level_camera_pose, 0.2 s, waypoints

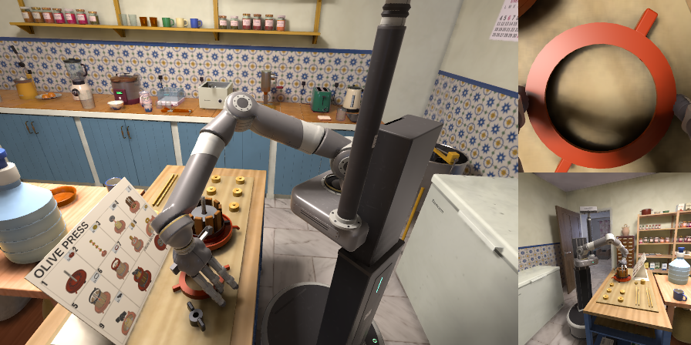R -166 722 580, 15 97 21, 82 0 -57, 139, tips 0 -86 176, 30 114 166, 0 77 178, -30 113 167. Base. Camera 758, 1 49 87, 100 -3 0
R459681395515597521582500443139t500500500i500500500m500500500r500500500 B500500500

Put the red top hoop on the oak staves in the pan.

R459680395515597521582500442124t500522504i500492505m500464502r500494504
